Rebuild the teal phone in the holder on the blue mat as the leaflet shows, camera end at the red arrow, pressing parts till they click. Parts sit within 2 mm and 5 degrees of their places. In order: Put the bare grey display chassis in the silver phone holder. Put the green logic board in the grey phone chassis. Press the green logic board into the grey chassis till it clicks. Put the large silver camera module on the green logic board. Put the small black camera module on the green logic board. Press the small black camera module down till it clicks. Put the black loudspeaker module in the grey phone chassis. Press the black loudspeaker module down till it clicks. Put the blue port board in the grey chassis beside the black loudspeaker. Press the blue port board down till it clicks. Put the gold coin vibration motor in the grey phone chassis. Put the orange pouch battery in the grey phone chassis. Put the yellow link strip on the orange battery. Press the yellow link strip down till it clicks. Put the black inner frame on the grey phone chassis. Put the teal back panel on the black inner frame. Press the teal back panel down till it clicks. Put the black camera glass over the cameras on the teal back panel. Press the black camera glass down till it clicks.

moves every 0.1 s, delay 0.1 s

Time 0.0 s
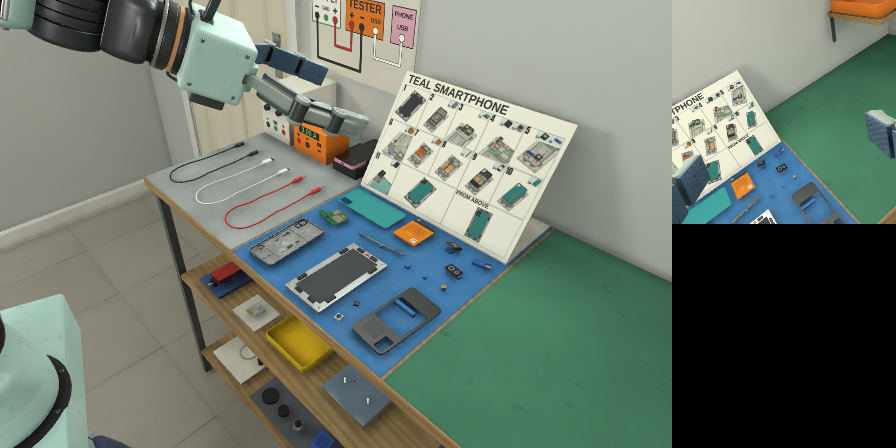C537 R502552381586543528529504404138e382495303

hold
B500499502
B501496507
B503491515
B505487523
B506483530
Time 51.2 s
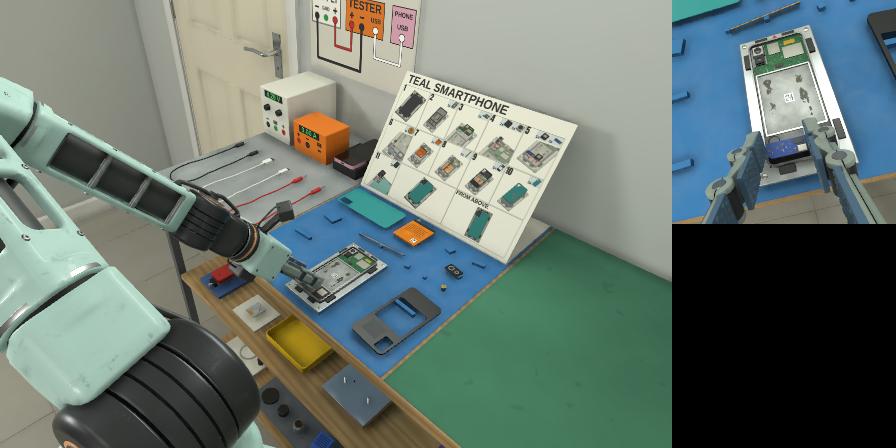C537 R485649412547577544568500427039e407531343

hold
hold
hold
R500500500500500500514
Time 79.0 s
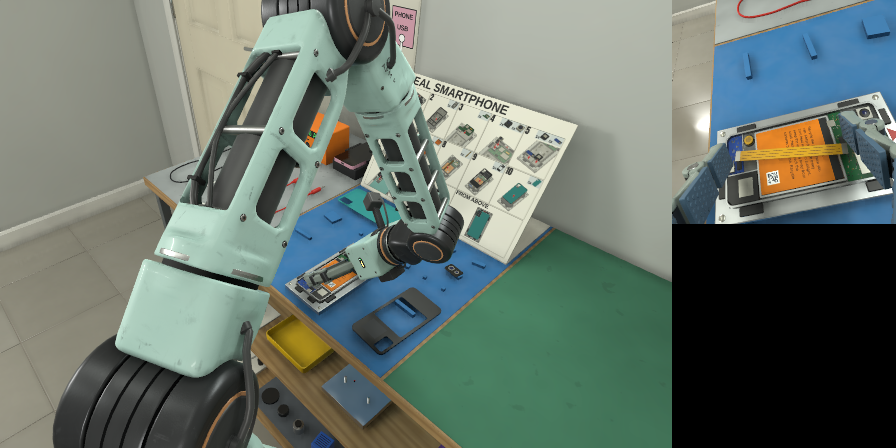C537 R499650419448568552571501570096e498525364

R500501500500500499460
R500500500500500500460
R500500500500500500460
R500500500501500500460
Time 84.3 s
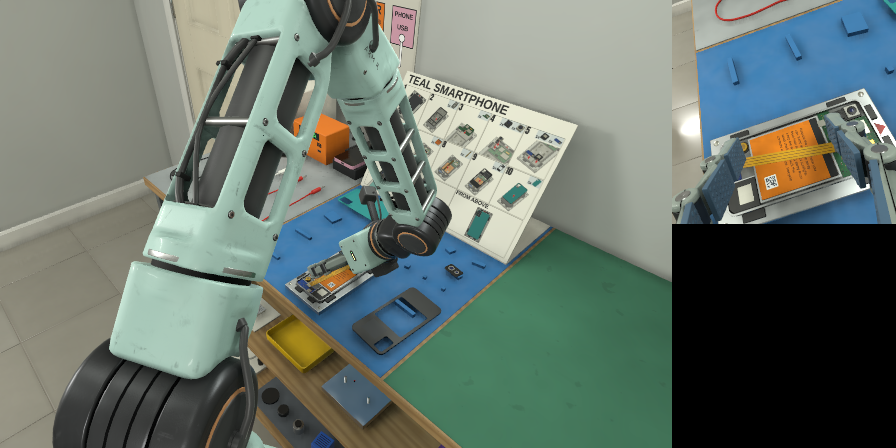C537 R500647420459572556581500559073e492520362

R502497502496518498460
R503498502496517498473
R502498502496517498500
R502498502496518499500
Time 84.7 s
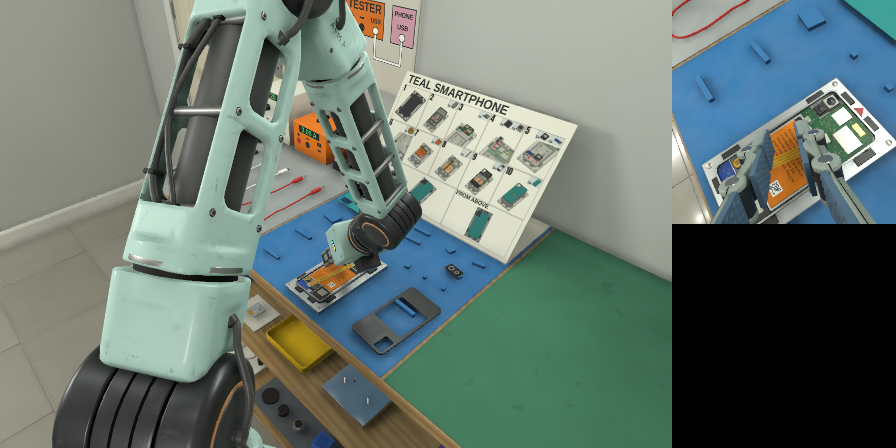C537 R501646421477577560593500536018e485514358

R503498503496518499500
R503499503496517499500
R503498503496518499500
R503499503496518500500
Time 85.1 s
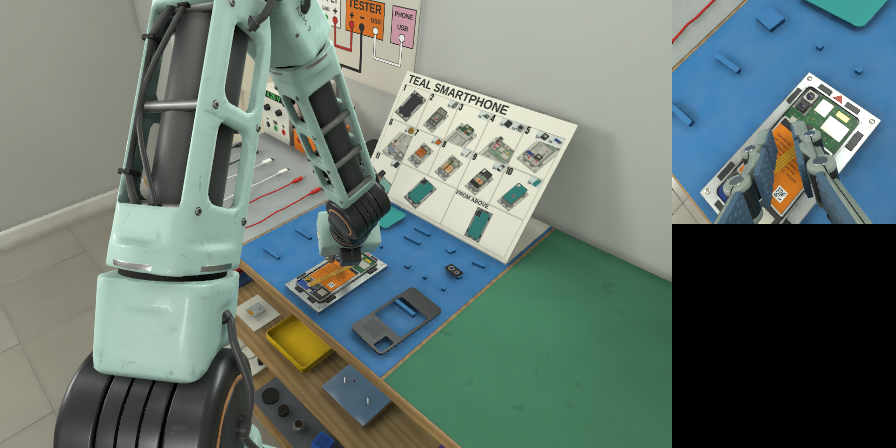C537 R502645422494580559600500509018e478510355

R503499503496518500500
R503500503496517500500
R503500503496517500500
R504500503496518501500
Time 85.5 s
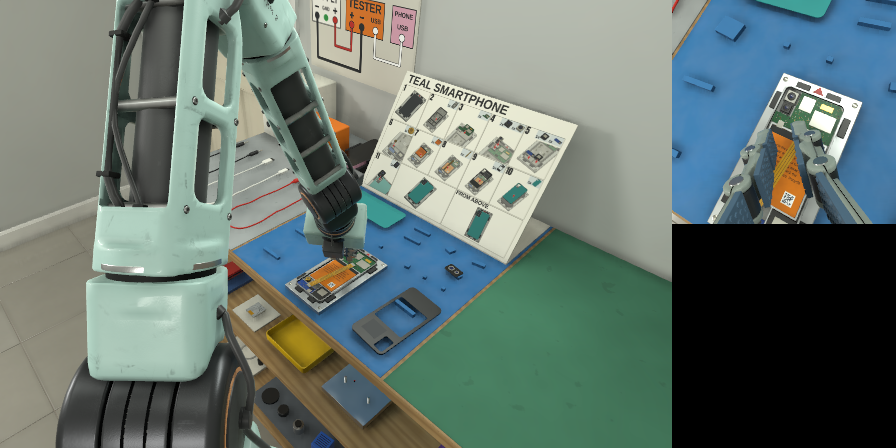C537 R503645423509584554598501482018e472509354

R504500503496518501500
R504500503496518501500
R503501503496517501500
R504501503496517502500
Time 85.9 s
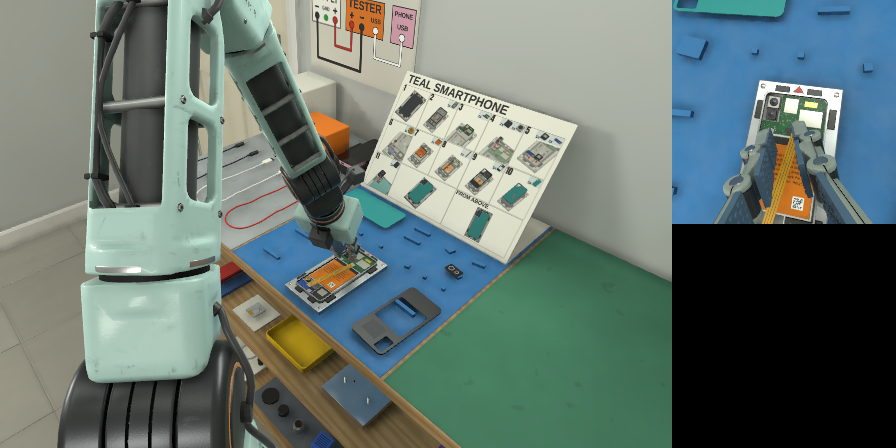C537 R505645425521587544590501456018e467509355

R504501503497517502500
R504501502497518502500
R503502502497517503500
R504502502497517503500
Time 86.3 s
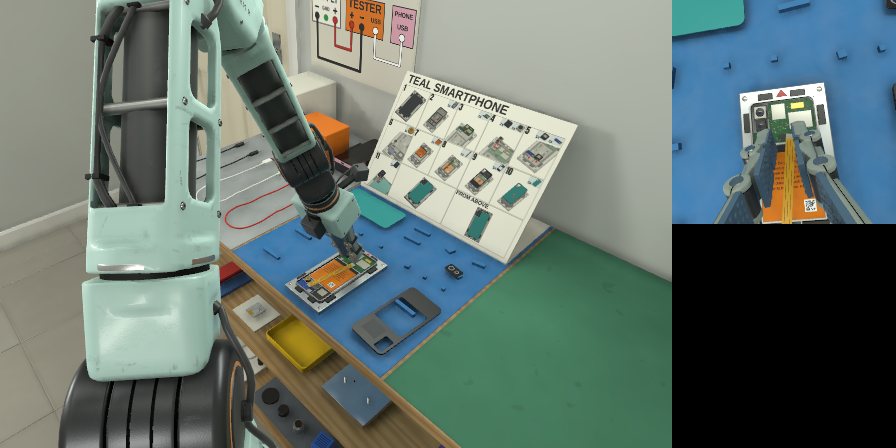C537 R507646426528590533575501434018e466511357

R504503502498515502500
R503504503498512502500
R504506503499507501500
R505508503
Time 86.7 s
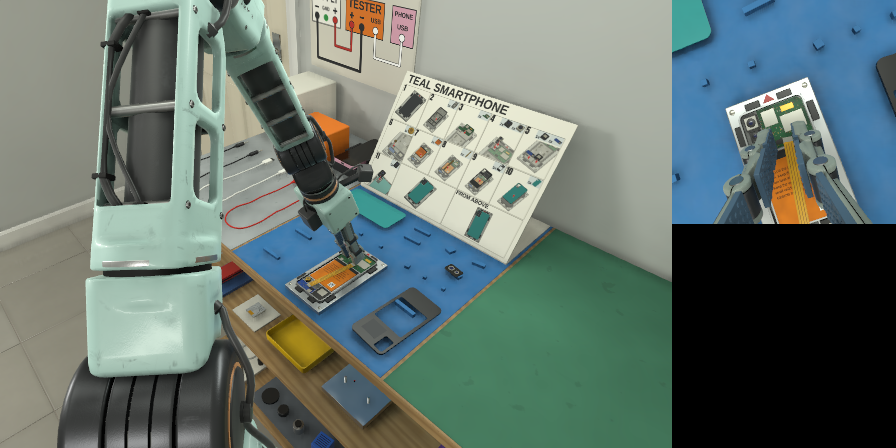C537 R508647427531592523558500419018e467514360

R503506501
R501502500500500500500
hold
hold
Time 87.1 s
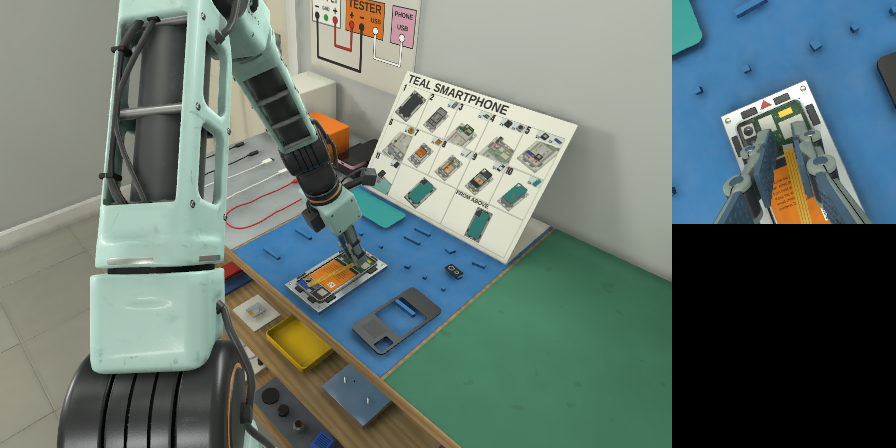C537 R509649427531593522556500417018e468515362

R500503500
R500506500
R501506500
R501504500
hold
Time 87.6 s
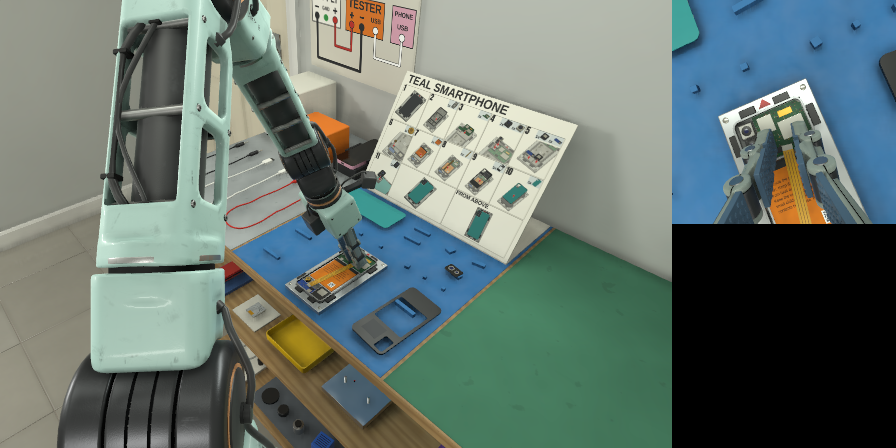C537 R510651427531593522556500417018e467517363

R500501500
R500501500500500500489
hold
hold
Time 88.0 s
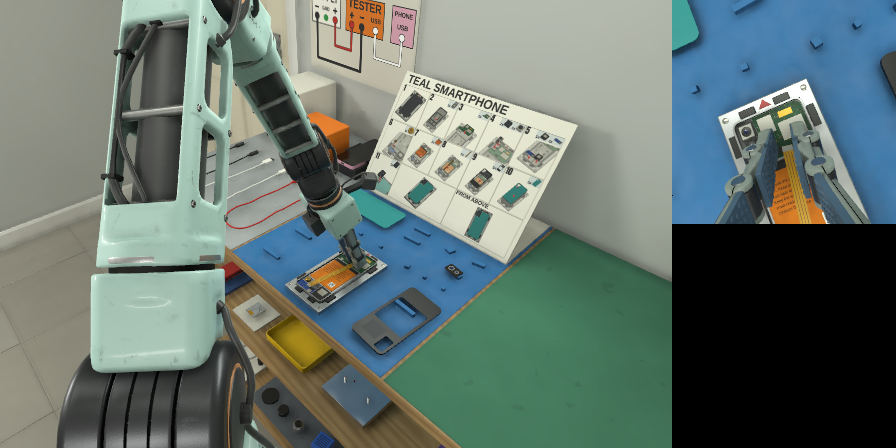C537 R510651427531593522556501417011e468517363

R500500500
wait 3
R499500501500498500500
R499500501500497500500
R499500502500497500500
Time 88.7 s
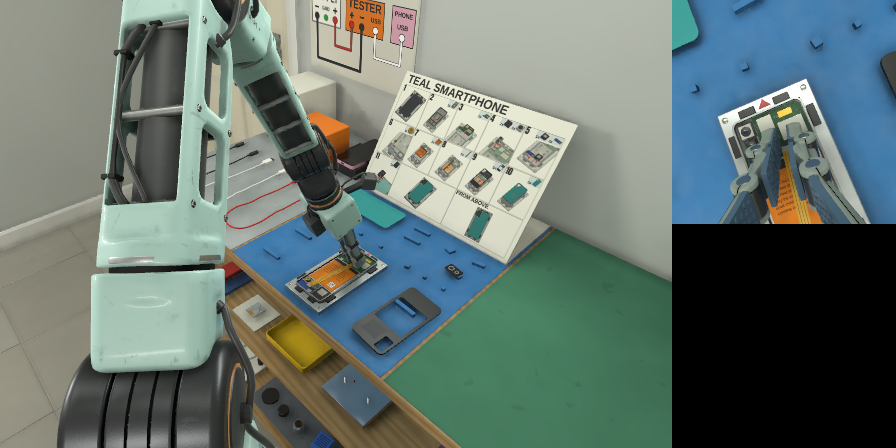C537 R510651427531593522557500418009e468517363

R499500502500497500500
R499500502500497500500
R498500502500497501500
R498500503500497501500
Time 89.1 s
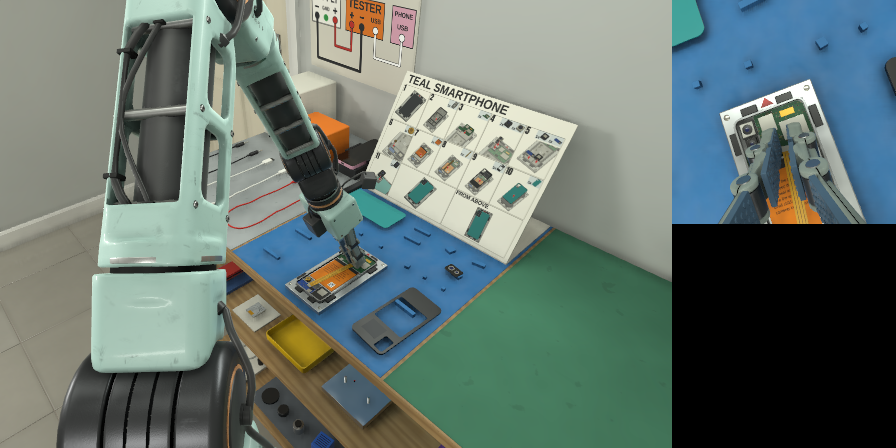C537 R509651428530593523561500421009e469516363

R498500503501497500500
R498499504501497500500
R497499504500496500500
R497499504501496500500
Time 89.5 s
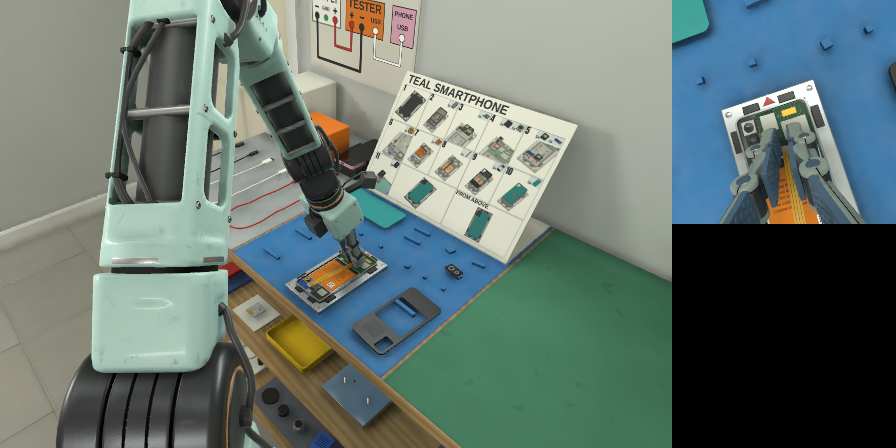C537 R509651428529593524564500423009e470516363

R497499504501497501500
R497499505501497501500
R496500505501497501500
hold
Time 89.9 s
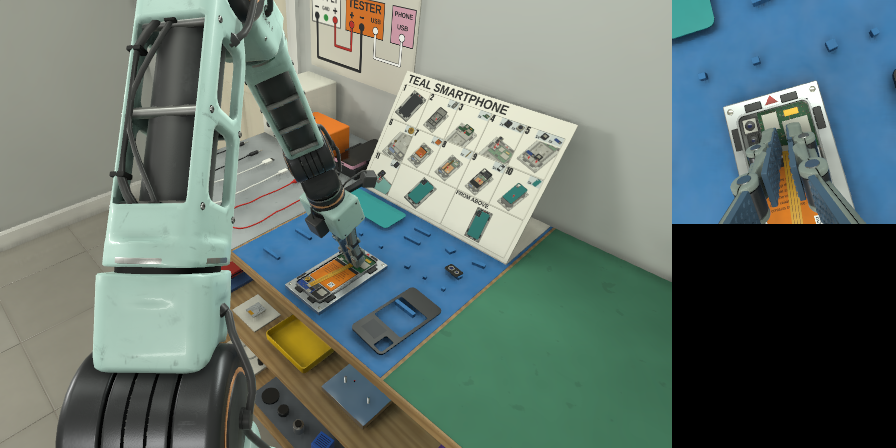C537 R509651428528593524567499426009e471516362

R500500500500501500500
hold
hold
hold
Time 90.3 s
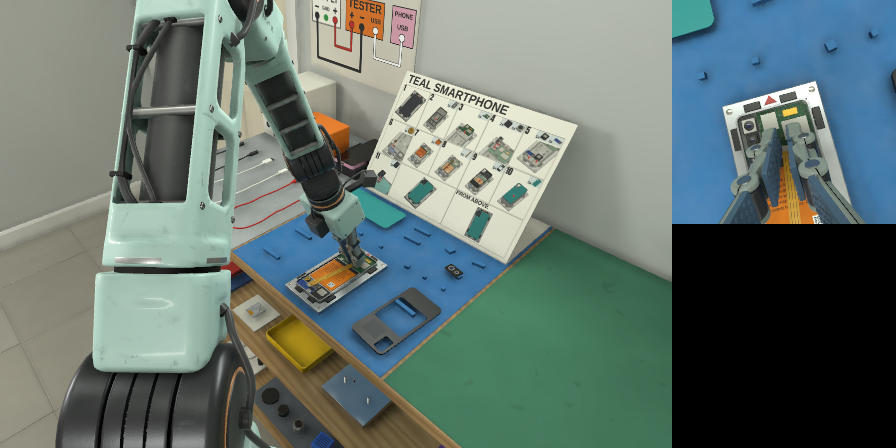C537 R509651428528593524567499426008e471516362

hold
hold
R500499501502501501500
R501497501501501501513
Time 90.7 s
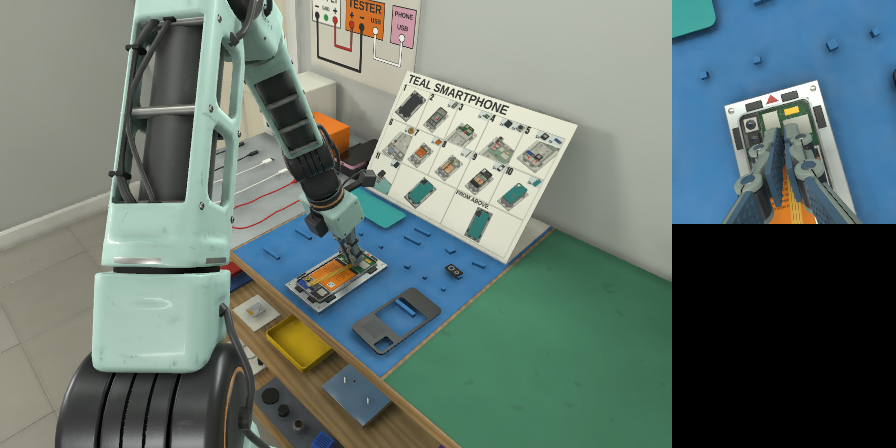C537 R509651428528593524567499426004e471516362

R502497500497503504500
R502499500493505509500
R504501500492506512500
R503501501491507513500
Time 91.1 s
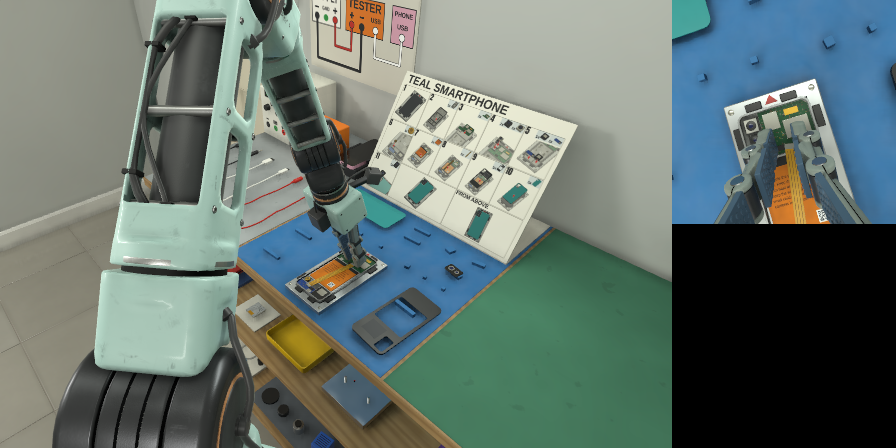C537 R509650428523595520564501423017e479515361

R502500501492506512500
R502501500493505510500
R501501499496503506500
hold
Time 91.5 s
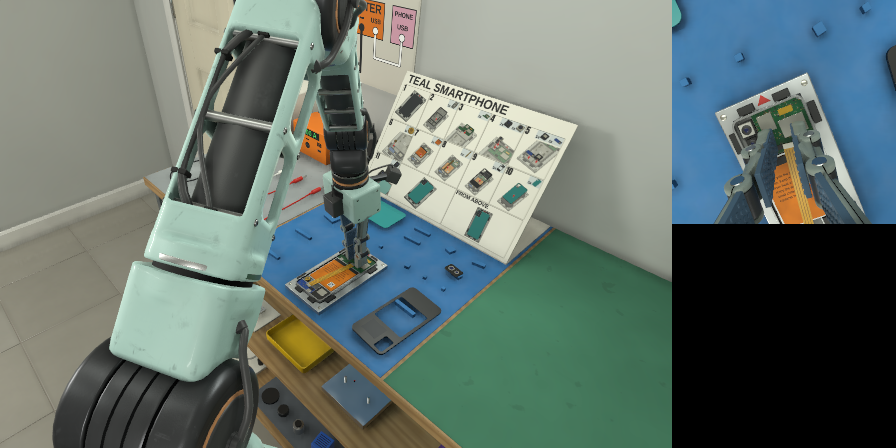C537 R511651428507600506556501417017e493520362

hold
hold
R501502500
R501504500
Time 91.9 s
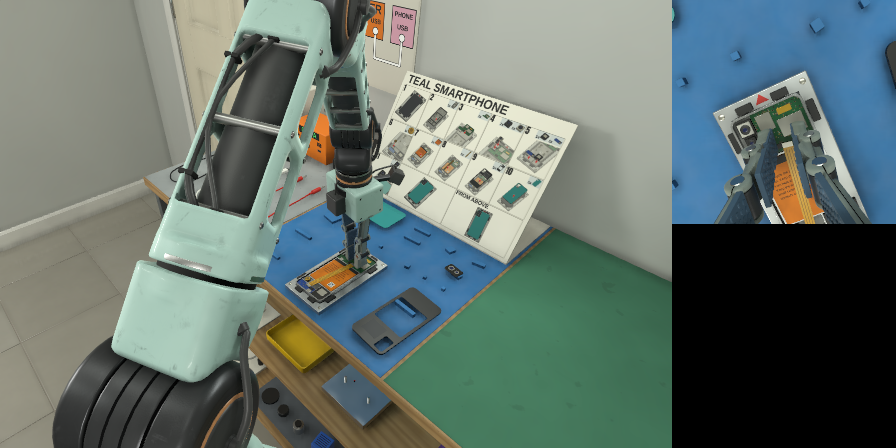C537 R511651428505600505555502417017e494521362

R501505501
R500504501
hold
hold
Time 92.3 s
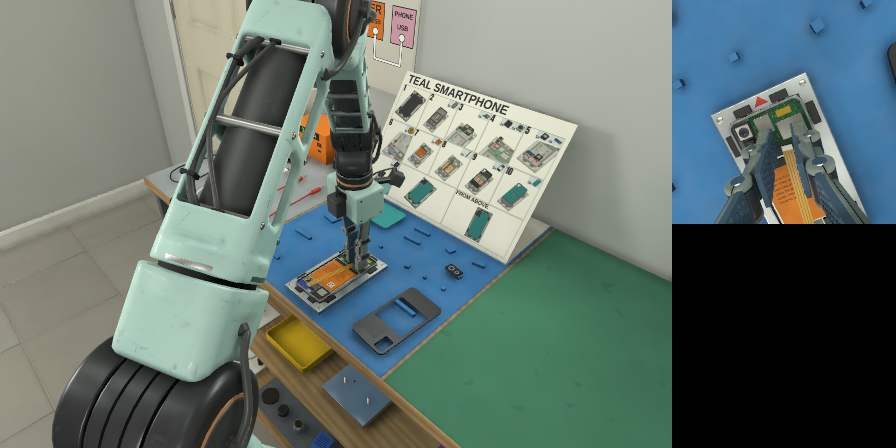C537 R511652428505600505555501417017e494522363

R500502500500500500492
R500502500500500500492
R500502500500500500492
R499502501500500500490
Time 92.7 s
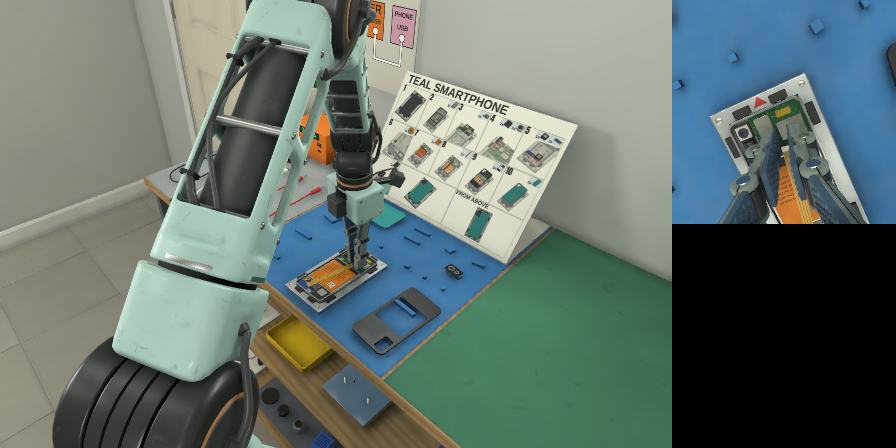C537 R511652428506600505555501417010e494522363

hold
hold
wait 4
R500500500
R500498501500500500514
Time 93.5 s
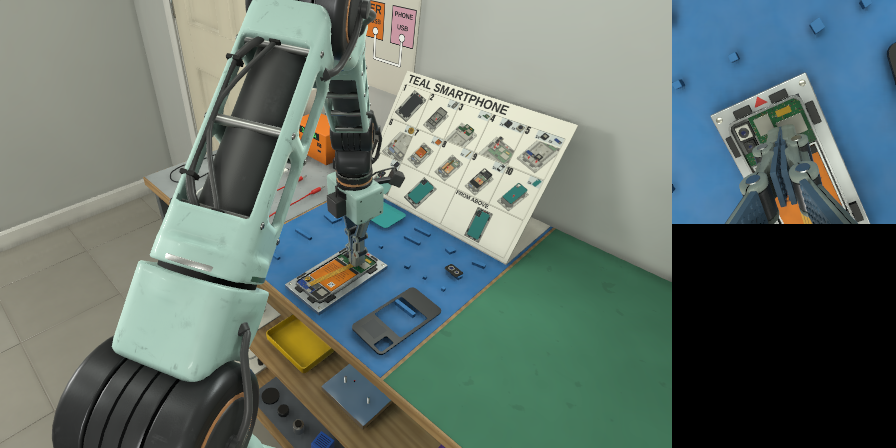C537 R511652428506600505555501417000e494522363

R500498501500500500510
R500499500
hold
hold
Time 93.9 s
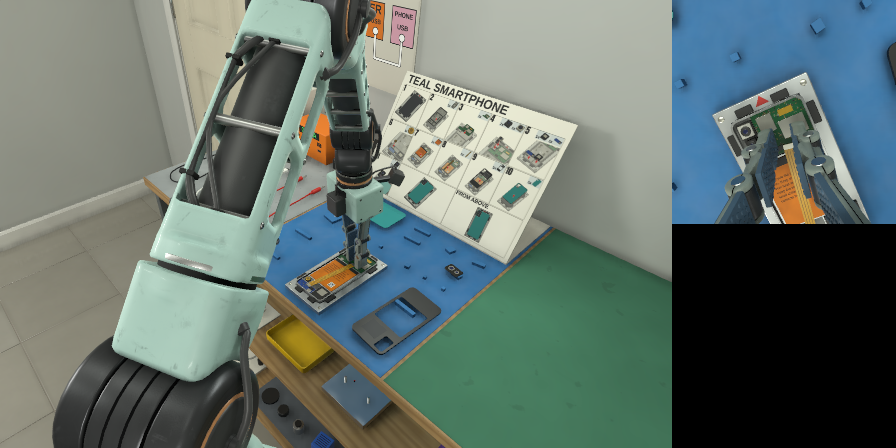C537 R511651428505600505555501417016e494521362

R500502500
R500503500
R500503500
hold
R500503500
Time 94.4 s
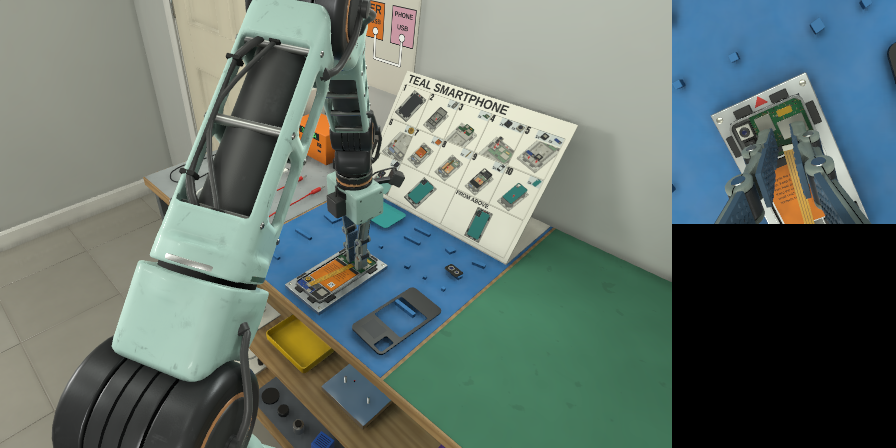C537 R511652428506600505555501417016e494522363

hold
hold
R500503500500500500492
hold
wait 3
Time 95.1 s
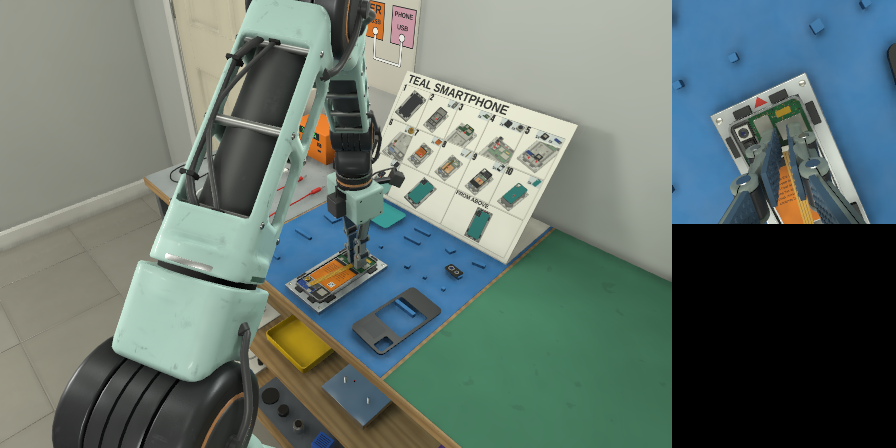C537 R511652428506600505555501417006e494522363

hold
R499500501500500499500
R498496502502499497540
R496494502504497493540
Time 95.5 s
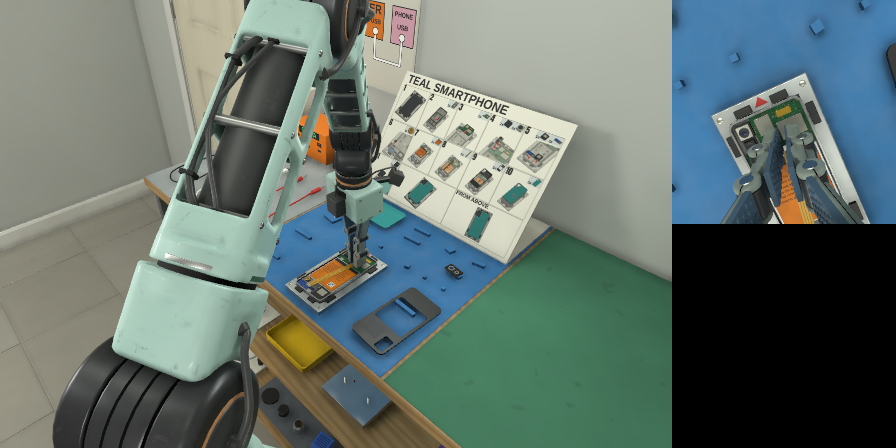C537 R511651429507600505555501417006e494521363

R496495501506497489540
R495496502508496487539
R495497502509496486500
R495497502509496486500
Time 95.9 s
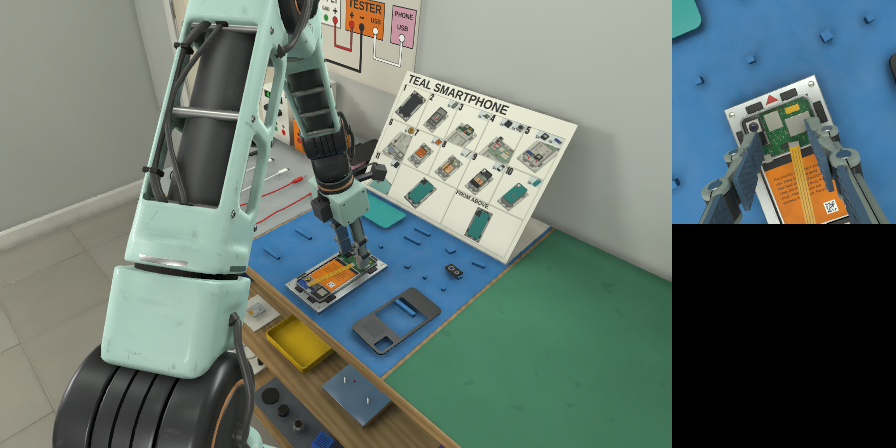C537 R509649429522596516560500420051e483517362

R494499501509496486500
R495500501509496486500
R496500501509496487500
R496500502508496489500
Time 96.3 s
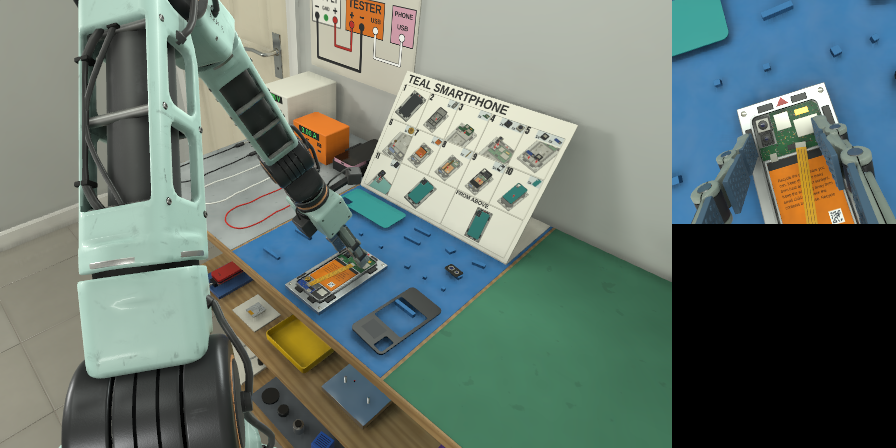C537 R507649430539587531565498424056e458517363

R497500502506497491500
R499501501504499494500
R499503501503499496500
hold
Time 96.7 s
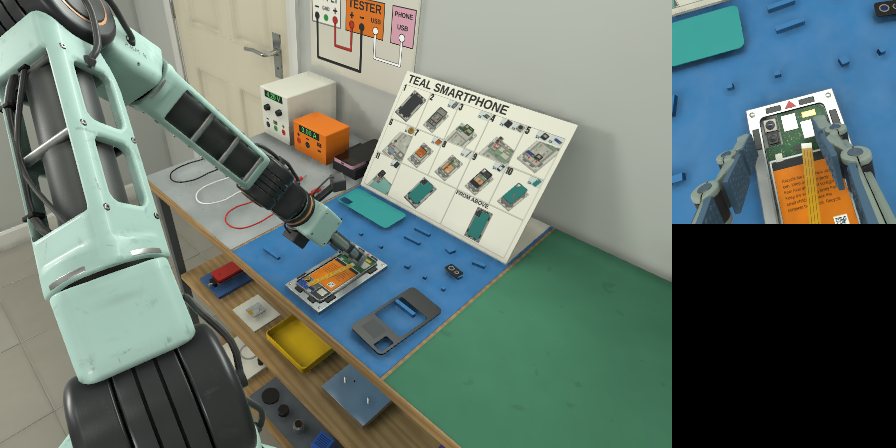C537 R505649430546580539567497426056e434526363

hold
hold
R500503500
R500506500
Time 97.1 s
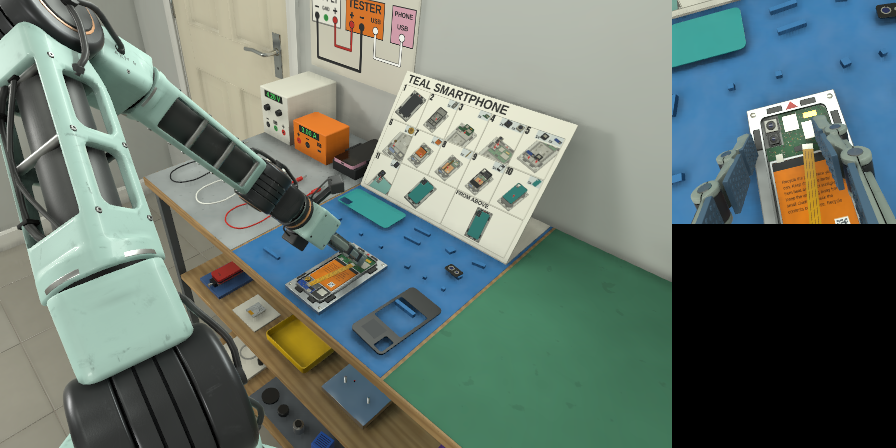C537 R505650430547579540568497426056e430529363

R500506500
R500504500
hold
hold
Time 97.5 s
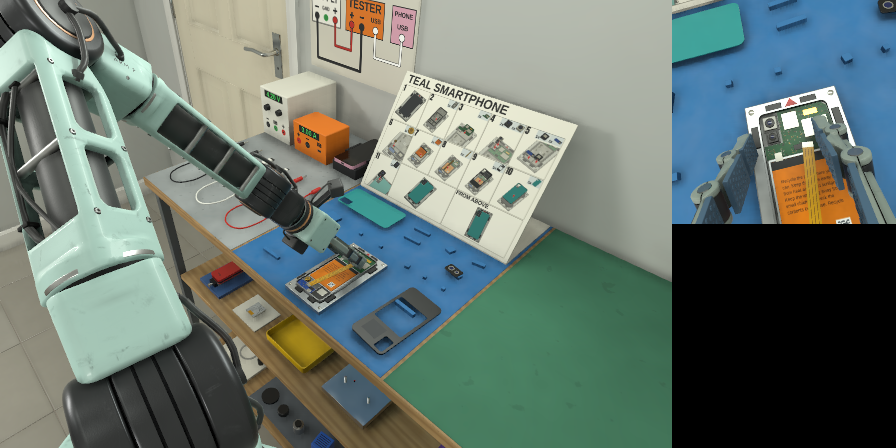C537 R505652431547579540568497426056e429531364

hold
R500501500500500500488
hold
hold
hold
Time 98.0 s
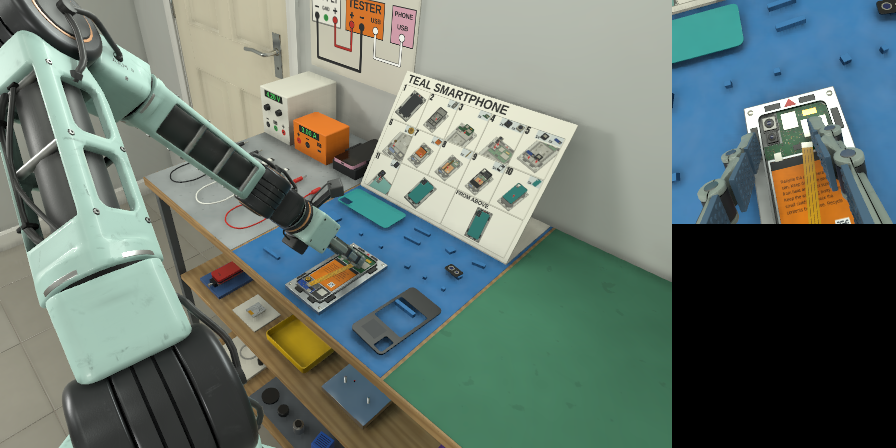C537 R505652430547578540568497426047e429531364

hold
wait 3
R500502500499500500492
R500502501
hold
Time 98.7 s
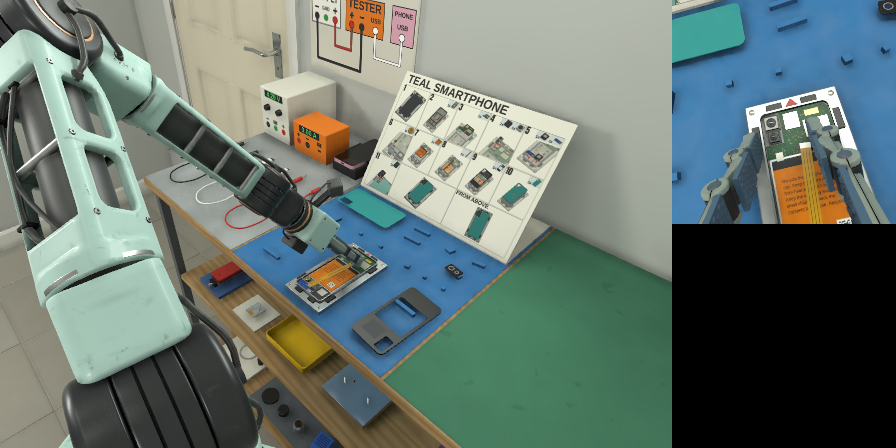C537 R505652431547579540568496427041e429531364

hold
hold
R501502499
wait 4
R501501499500501500506
hold
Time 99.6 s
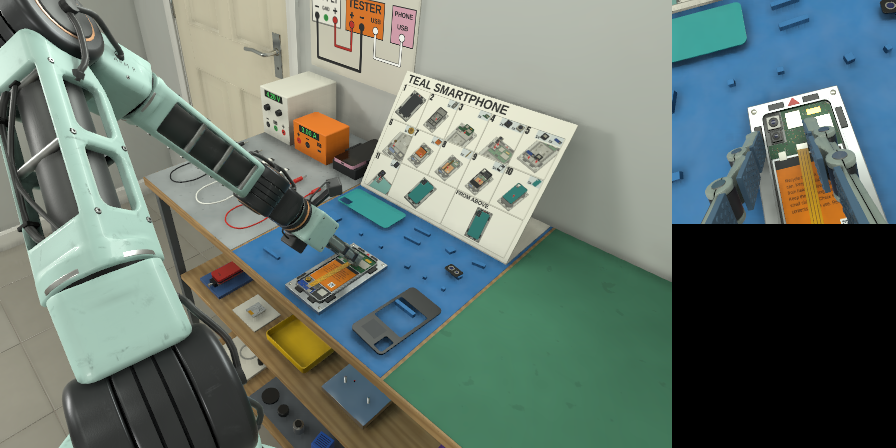C537 R505652431547579540568497426039e430531364

R501500499500500500500
hold
R499495498
R496489496500500500473
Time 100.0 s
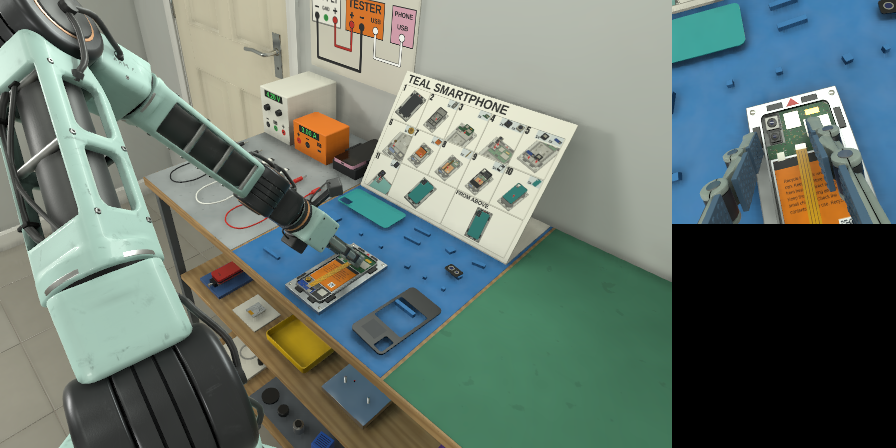C537 R505651431548579540567496426046e429531364

R490487487501502501500
R485490479502503502500
R484497478502503502500
R486502481502503501500
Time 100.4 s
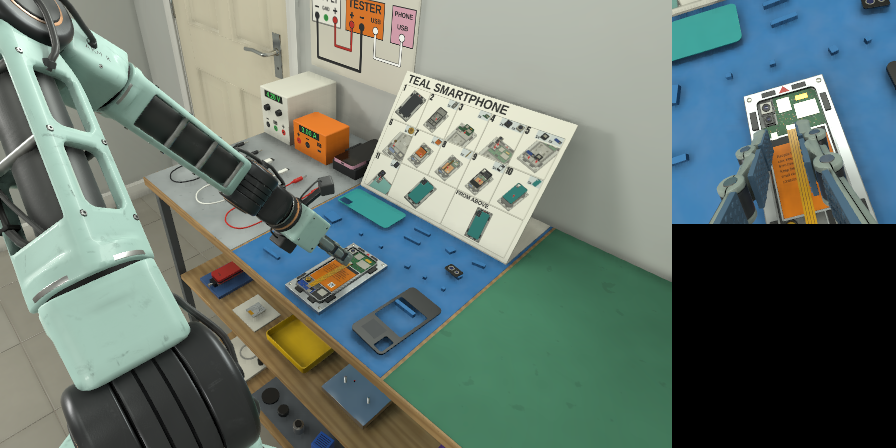C537 R500647424547579540566499425019e426526358

R491506487
R496506494500501500500
R499505498
hold
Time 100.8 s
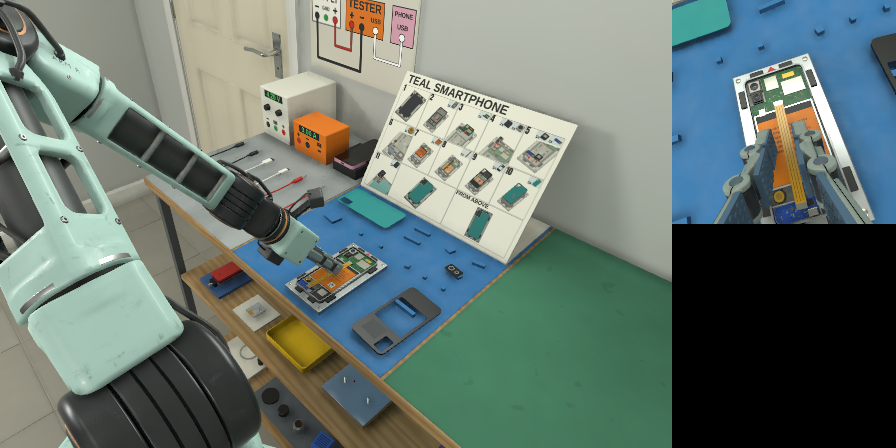C537 R496649419547578540564501423018e420528354

hold
hold
R500503501
R501505501
R501506501
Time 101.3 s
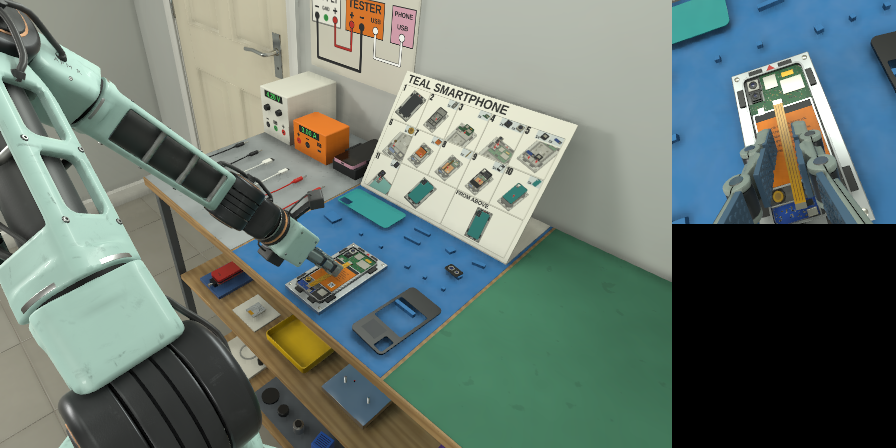C537 R496650419547579540564501423018e419528355

R501504501
R500503500
R500503500500500501491
hold
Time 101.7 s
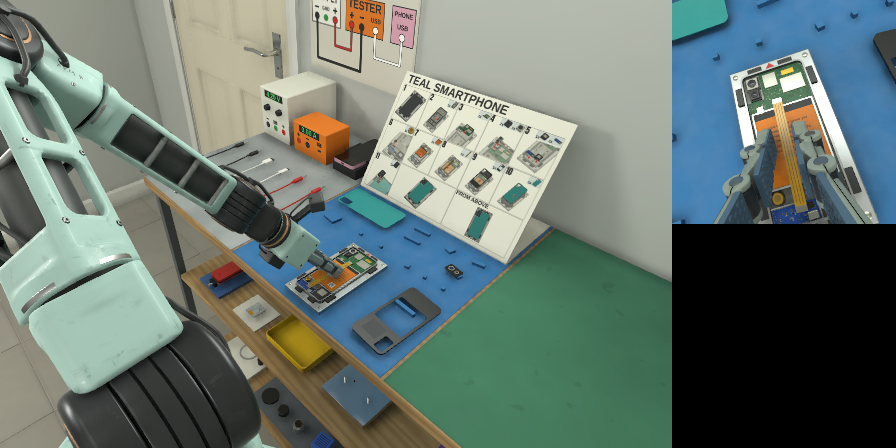C537 R497651420547578540564501423018e419530356

hold
R500503501500500500496
R499503501
hold
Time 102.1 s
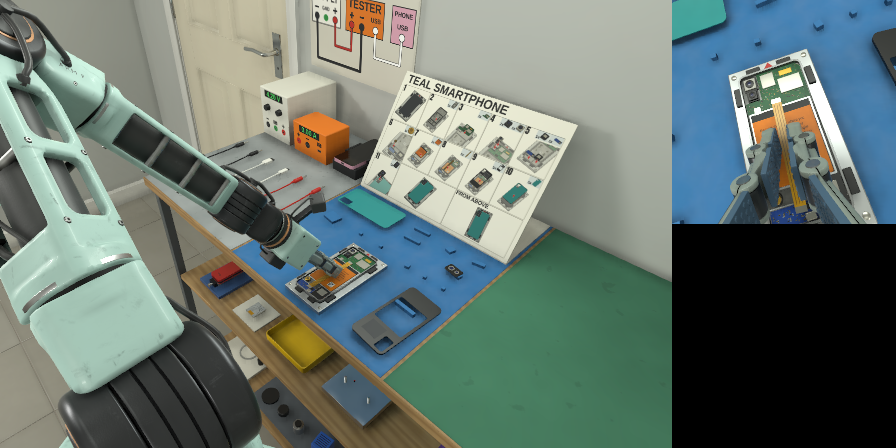C537 R497651420547579540564501423009e419530356

hold
R499500501
R499498501
R500496500500498500500
R501495500500497500500
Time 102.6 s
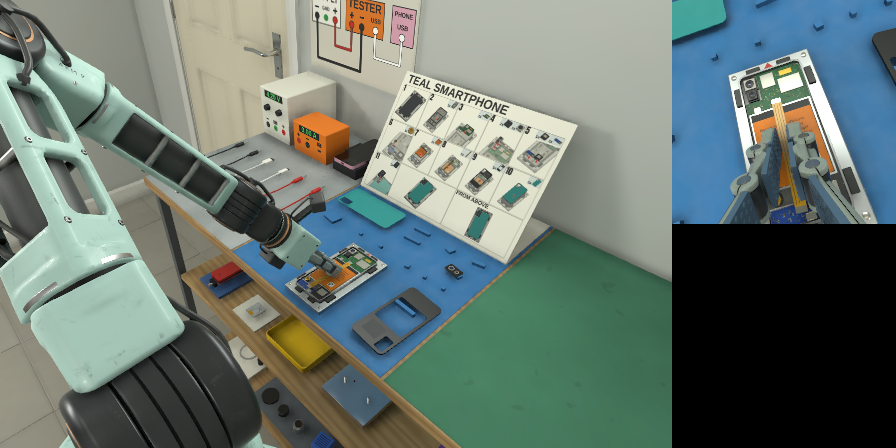C537 R497651420547579540563501423009e419530356

R501496500500497500500
R502497500
hold
R501500499500500500497
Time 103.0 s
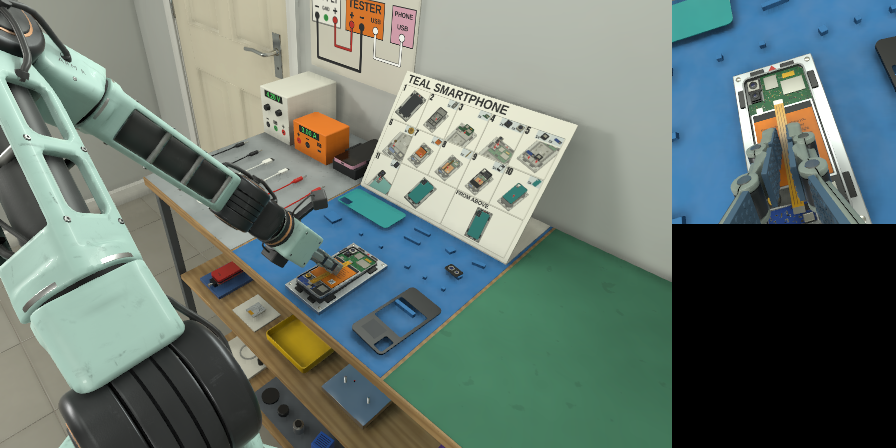C537 R497649420546579541567501425008e420528355

hold
hold
hold
R500500500500500500507
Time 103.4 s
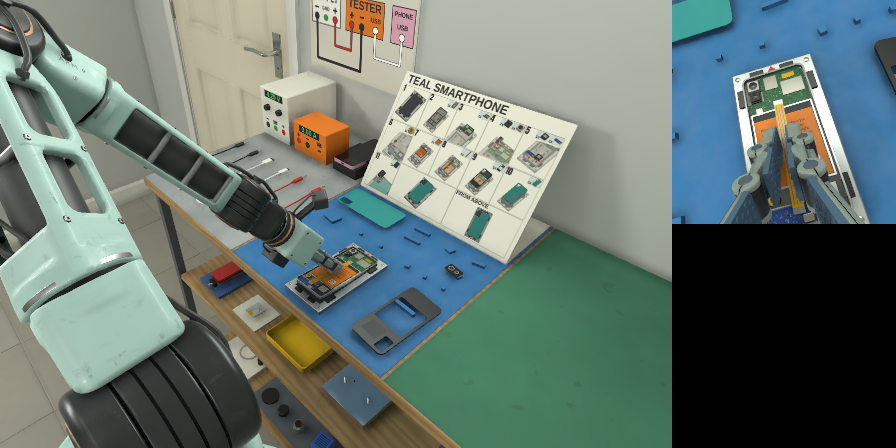C537 R498649419546579541567501425001e420528355

hold
hold
hold
hold
R503496505500500499540
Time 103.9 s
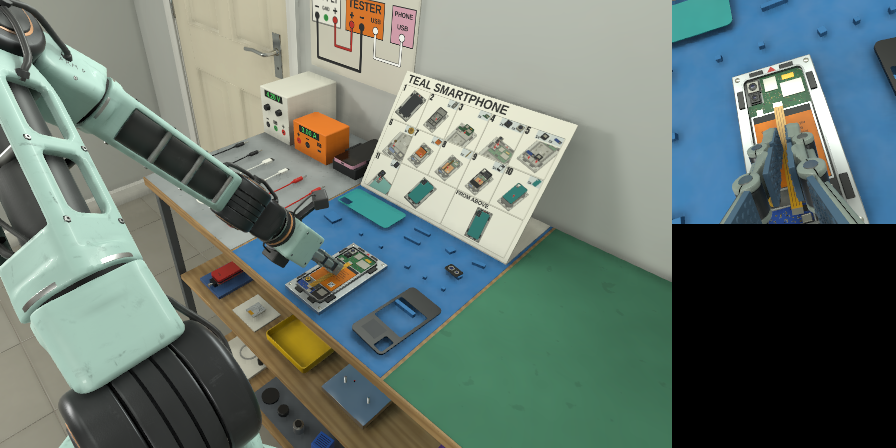C537 R498649419546579541567501425007e420528355

R506493512500499498540
R510496520499499497535
R513501524499499496500
R510505519
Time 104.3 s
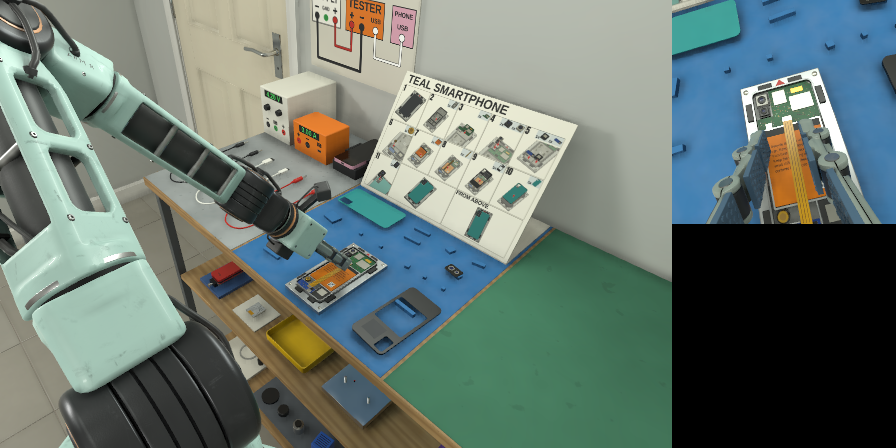C537 R500648424547578541567499426038e423528357

R505507510500499499500
R502504503
hold
R500500500
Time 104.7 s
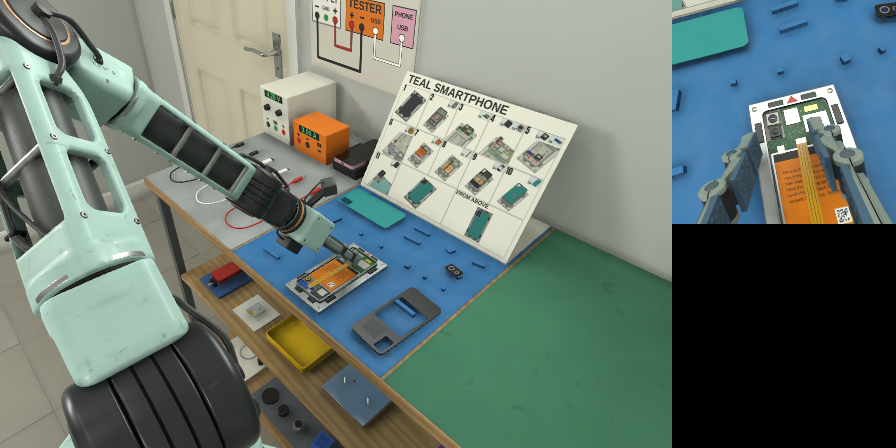C537 R503650430549577541568496427048e425532361

hold
hold
R500503500
R500505500
R500505501
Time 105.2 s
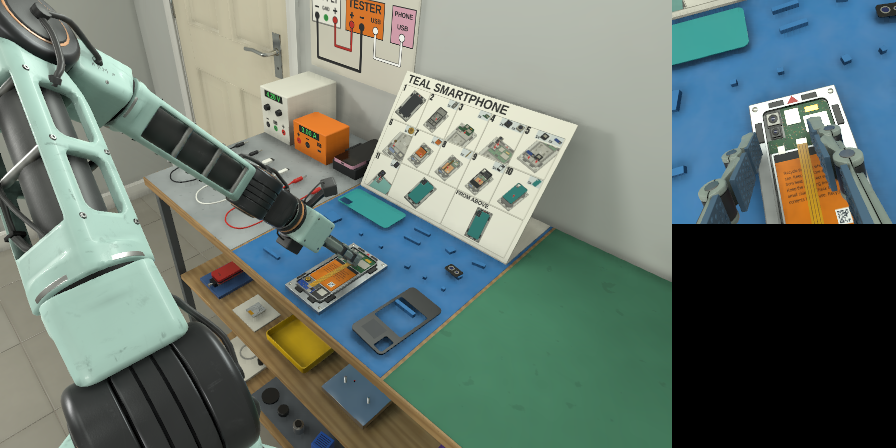C537 R503650430549577542568497427048e424532362

R500504501
R500502500
hold
hold
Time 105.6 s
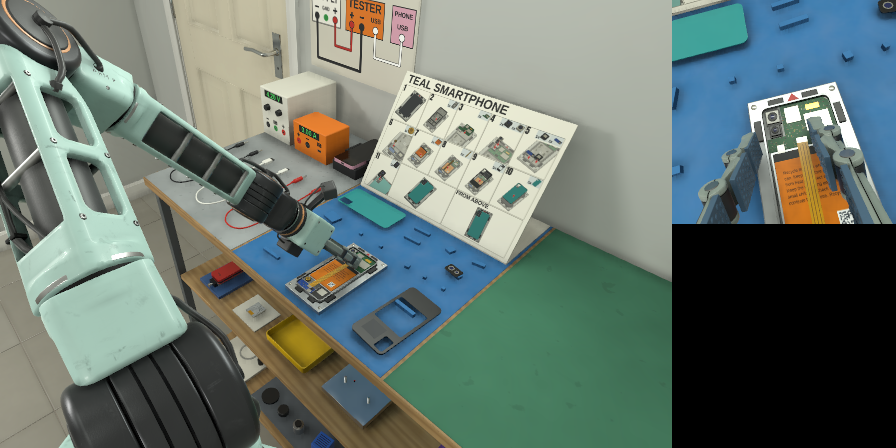C537 R503652430549577542568497427048e424534362

R500501500500500500484
hold
hold
R499501500
hold
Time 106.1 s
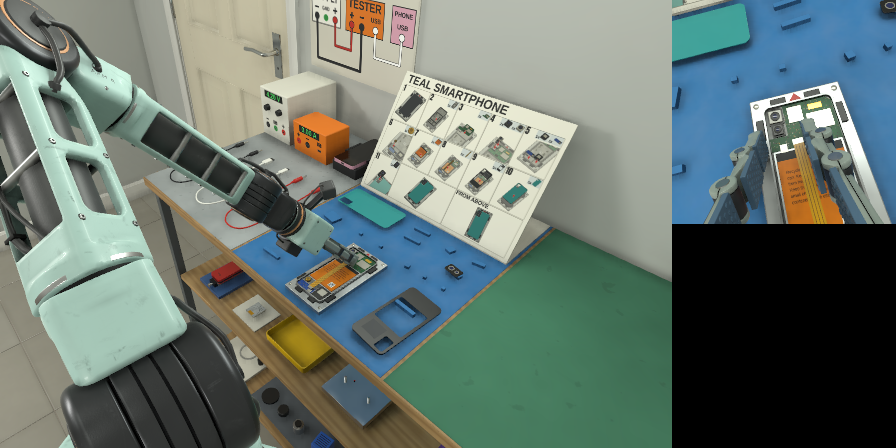C537 R503652430549576542568497427033e423534362

R502501498499501500500
R501501498
R501501499
R500501500
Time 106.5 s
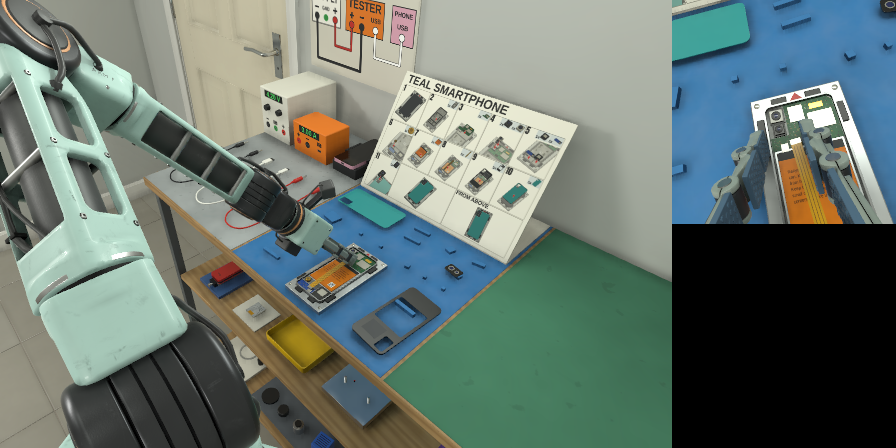C537 R503652431549577541568496427032e424534362

hold
R500501499500500500500
hold
hold
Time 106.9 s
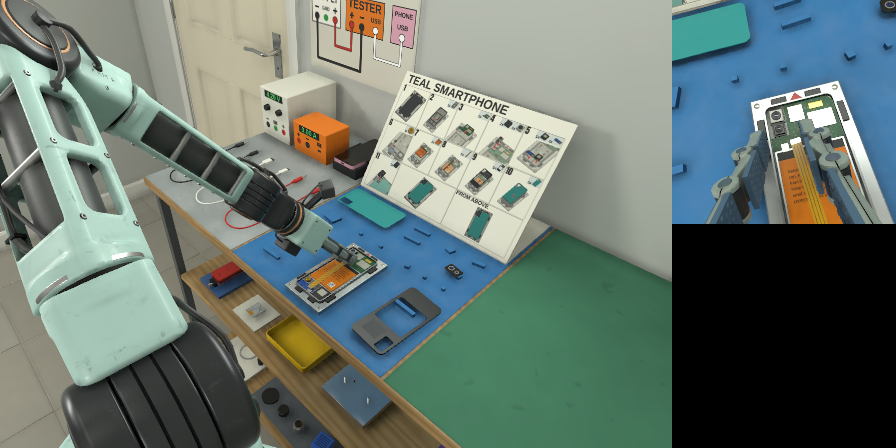C537 R502652431549577541568496427032e423534362

R501500500500500500506
hold
hold
R500499499
